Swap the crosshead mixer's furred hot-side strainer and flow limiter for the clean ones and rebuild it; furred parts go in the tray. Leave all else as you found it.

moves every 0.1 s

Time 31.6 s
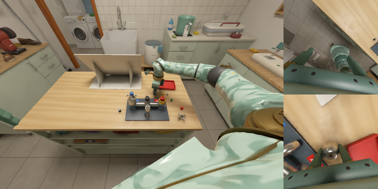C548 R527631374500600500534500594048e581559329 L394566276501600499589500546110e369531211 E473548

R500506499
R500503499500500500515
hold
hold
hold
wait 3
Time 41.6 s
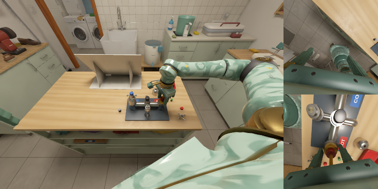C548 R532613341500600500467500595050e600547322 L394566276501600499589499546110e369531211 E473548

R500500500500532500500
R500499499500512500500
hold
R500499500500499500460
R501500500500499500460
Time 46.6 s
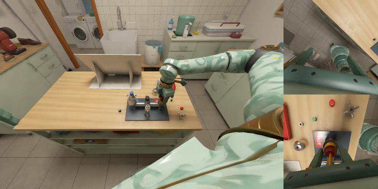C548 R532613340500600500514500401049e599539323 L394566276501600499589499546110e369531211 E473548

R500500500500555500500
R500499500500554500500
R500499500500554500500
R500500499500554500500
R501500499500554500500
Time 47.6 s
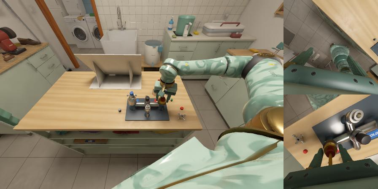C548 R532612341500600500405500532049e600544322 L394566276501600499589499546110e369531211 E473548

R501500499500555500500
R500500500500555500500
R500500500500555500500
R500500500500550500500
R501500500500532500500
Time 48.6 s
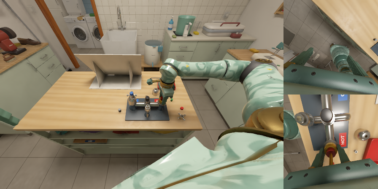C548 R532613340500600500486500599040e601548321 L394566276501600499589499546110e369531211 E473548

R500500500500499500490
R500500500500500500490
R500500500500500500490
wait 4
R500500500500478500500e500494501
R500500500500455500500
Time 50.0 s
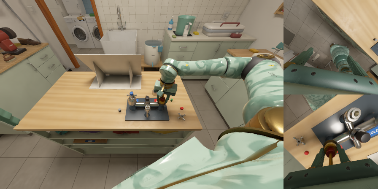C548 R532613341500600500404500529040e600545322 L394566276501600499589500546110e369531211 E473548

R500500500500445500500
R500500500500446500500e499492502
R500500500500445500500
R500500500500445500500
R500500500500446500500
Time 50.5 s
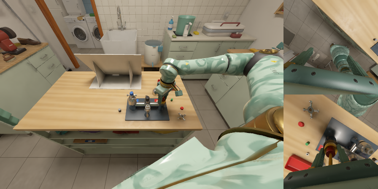C548 R532612340500600500433500426040e600541323 L394566276501600500589499546110e369531211 E473548

R500500500500446500500
R500500500500446500500
R500500500500446500500
R500500500500445500500e499492501
R500500500500446500500
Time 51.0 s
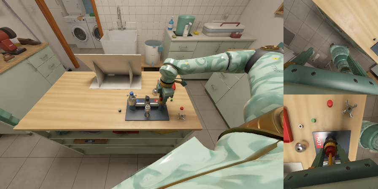C548 R532612341500600500528500404040e599539323 L394566276501600499589500546110e369531211 E473548

R500500500500446500500
R500500500500445500500
R500500499500445500500
R500500499500446500500
R500500499500446500500
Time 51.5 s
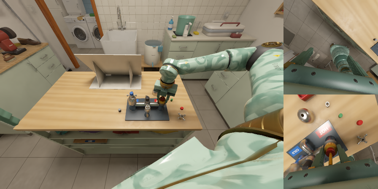C548 R532612340500600500593500463040e599536324 L394566276501600499589500546110e369531211 E473548

R500500499500445500500e496492502
R500500499500449500510
R500500499500468500500
hold
hold
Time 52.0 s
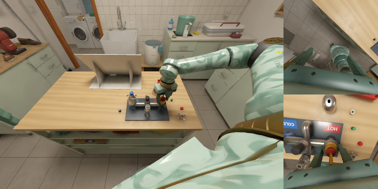C548 R532612340500600500595500532050e598533324 L394566276501600499589499546110e369531211 E473548

R500499500500504500500
R500499500500523500500
R500500500500543500500
R501500500500553500500
R501499500500554500500
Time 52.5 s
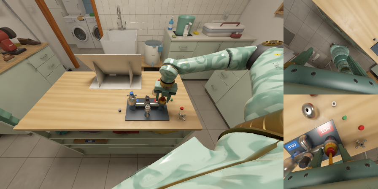C548 R532612340500600500595500469050e598535324 L394566276501600499589499546110e369531211 E473548

R500500500500554500500
R500500500500554500500
R500500500500554500500
R500500499500555500500e502502499
R500500499501555500500
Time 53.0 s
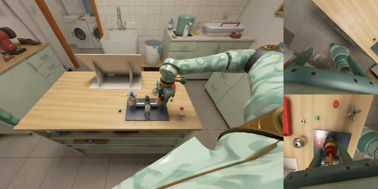C548 R532612340500600500523500403050e599538323 L394566276501600499589500546110e369531211 E473548

R500499500501554500500
R500499500500554500500
R500499500500554500500
R500500499500554500500
R500500499500554500500
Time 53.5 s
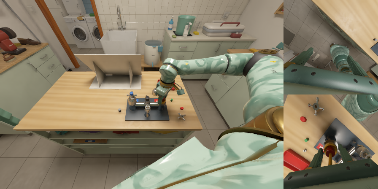C548 R532612340500600500430500429050e600541323 L394566276501600499589499546110e369531211 E473548

R500500500500554500500
R501500500500554500500e501502499
R501500500501555500500
R500499499501555500500
R500499499500555500500
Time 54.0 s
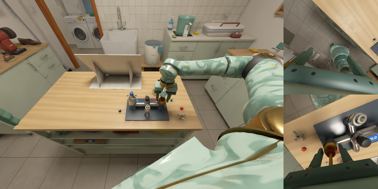C548 R532612340500600500403500523050e600544322 L394566276501600499589499546110e369531211 E473548

R500500500500554500500
R500500500500554500500
R500500500500555500500
R500499499500555500500e500503500
R500499500500551500500
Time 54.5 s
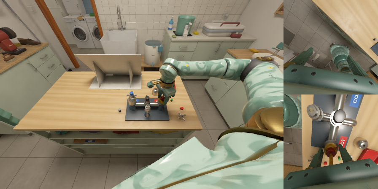C548 R532612340500600500468500595050e600547322 L394566276501600499589499546110e369531211 E473548

R500500500500531500500
R500500500500511500500
hold
R500500499500500500460
R500500499500500500460
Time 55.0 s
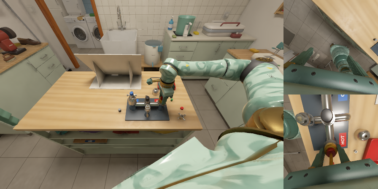C548 R532612340500600500486500599040e600547322 L394566276501600499589499546110e369531211 E473548

R500500500500500500490
R500500500500499500490
R500500500500499500490
R500500500500500500500
hold
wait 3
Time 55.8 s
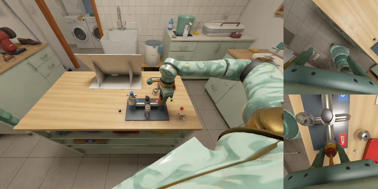C548 R532612340500600500486500599040e600547322 L394566276501600499589499546110e369531211 E473548

R500500500500478500500
R500500500500456500500
R500500500500448500500
R500500500500448500500
R500500500500447500500
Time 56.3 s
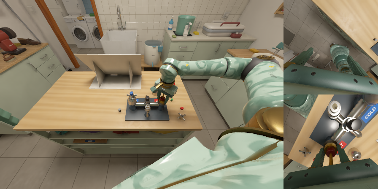C548 R532612340500600500419500558040e600546322 L394566276501600500589499546110e369531211 E473548

R500500500500447500500e500492501
R500500500500447500500
R500500500500447500500
R500500500500447500500
R500500500500447500500
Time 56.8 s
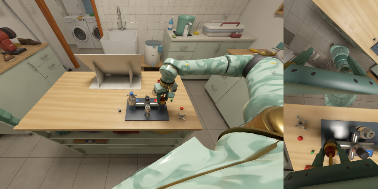C548 R532612340500600500407500464040e600543322 L394566276501600499589500546110e369531211 E473548

R500500500500447500500
R500500500500447500500
R500500500500447500500e497493502
R499500500500447500500
R499500500500447500500
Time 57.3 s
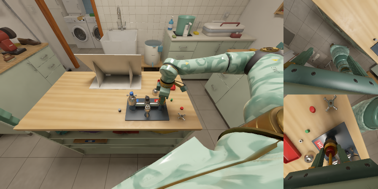C548 R532612341500600500470500405040e599540323 L394566276501600499589500546110e369531211 E473548

R499500500500447500500
R499500500500447500500
R499500500500448500500
R500500499500447500500
R500500499500446500500e499492501
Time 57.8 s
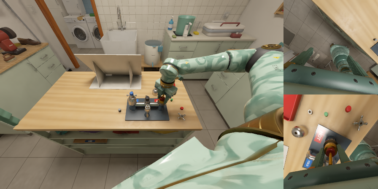C548 R532612341500600500563500423040e599538323 L394566276501600499589500546110e369531211 E473548

R499500499500447500500
R499500499500448500500
R500500499500447500500
R500499499500450500500
R500498499500461500500
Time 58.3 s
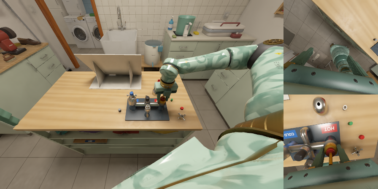C548 R532612340500600500599500516040e598534324 L394566276501600499589500546110e369531211 E473548

R500497499500475500500
R500497499500488500500
hold
hold
hold
R500492500
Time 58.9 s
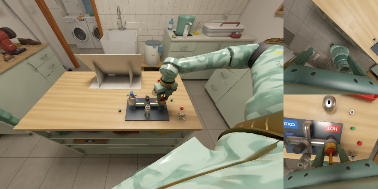C548 R532611340500600500595500532040e598534324 L394566276501600499589500546110e369531211 E473548

R500482500500501500500
R501468500500502500500
R501458500500502500500
R501453499500502499500
R503457500500502499500e502482495
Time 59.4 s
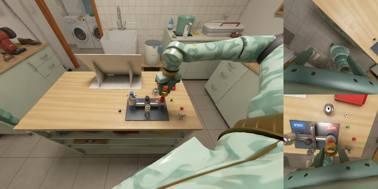C548 R532594341500600500596500529040e601528321 L394566276501600499589500546110e369531211 E473548

R512476504
R523497509500502500500
R533517512500503500500
R537529514500502500500
R537537514500502500500
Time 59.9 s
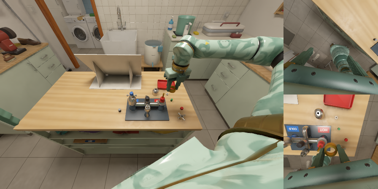C548 R545595345500600500597500525040e609530314 L394566276501600499589499546110e369531211 E473548

R536539513
R534540513500502500500
R532541512500502500500
R530543511501502500500
R527544510501502500500
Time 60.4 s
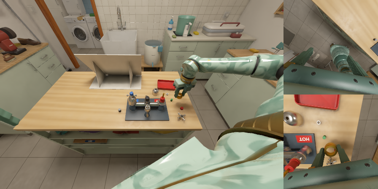C548 R561615352500600499597500523040e615537309 L394566276501600500589499546110e369531211 E473548

R520539507501502500500
R511531505501502500500
R505520502
R501512500
R499506500
